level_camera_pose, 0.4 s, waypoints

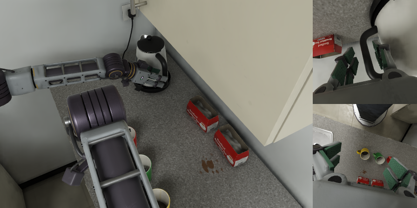R -90 557 269, 0 100 0, -46 0 89, 112. L 4 822 871, 70 60 38, -51 6 86, 50. Camera 956, 0 75 66, 100 0 0
R478639317500600500454500589112 L501705468570560538449506586050

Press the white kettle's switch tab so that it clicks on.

R477639317500600500454500589112 L490706461570560538449506586050
